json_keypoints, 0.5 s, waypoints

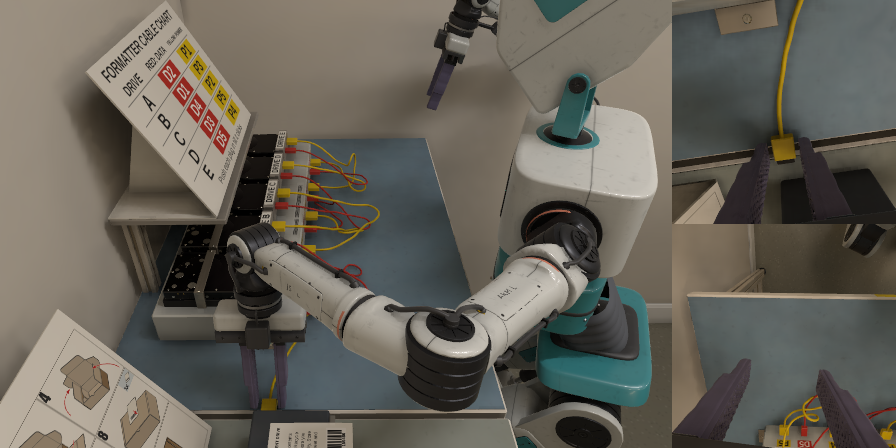R 378 -321 212, 25 7 -97, -26 97 0, 70. L 414 488 26, -10 22 -97, -92 -39 1, 32. Base. Camera 118 886 722, 32 -74 -60, -92 -39 -1
{"right": {"points": [348.1, -328.7, 327.6, 390.1, -363.8, 211.8, 366.7, -277.2, 211.7]}, "left": {"points": [426.1, 460.8, 142.3, 389.9, 477.6, 26.2, 437.6, 497.6, 25.8]}, "base": [0.0, 0.0, 0.000]}

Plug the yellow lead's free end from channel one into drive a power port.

{"right": {"points": [348.1, -328.9, 327.2, 390.1, -364.1, 211.3, 366.7, -277.4, 211.3]}, "left": {"points": [425.6, 460.8, 132.0, 404.4, 483.5, 15.7, 422.9, 491.3, 15.5]}, "base": [0.1, 0.1, 0.000]}
